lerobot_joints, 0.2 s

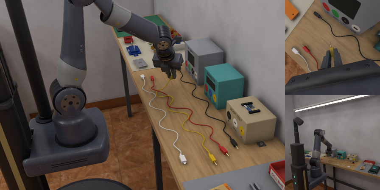R joints -9 22 103 29 41 -66, 477 141 57, 24 36 -90, 82 -57 0, 11. Torso joints 371. Base. Camera 167 -1000 674, 13 85 -51, 98 -20 -8
{"j1.pos": -9.4, "j2.pos": 22.0, "j3.pos": 102.8, "j4.pos": 29.0, "j5.pos": 40.5, "j6.pos": -65.7, "grip.pos": 10, "t1.pos": 370.7, "forward.pos": 0.0, "left.pos": 0.0, "turn_left.pos": 0.0}

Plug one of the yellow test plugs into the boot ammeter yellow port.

{"j1.pos": -4.1, "j2.pos": 20.3, "j3.pos": 104.1, "j4.pos": 26.3, "j5.pos": 37.9, "j6.pos": -56.6, "grip.pos": 0, "t1.pos": 370.7, "forward.pos": 0.0, "left.pos": 0.0, "turn_left.pos": 0.0}
